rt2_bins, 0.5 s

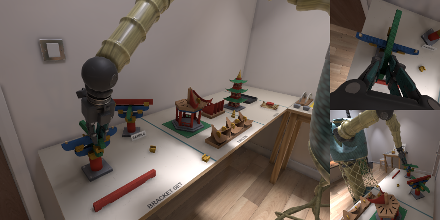R 731 -39 194, 34 -17 -93, -43 -90 1, 15. Camera 329 357 502, 35 -86 -38, -92 -38 3

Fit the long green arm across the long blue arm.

0 127 128 126 128 128 129 229
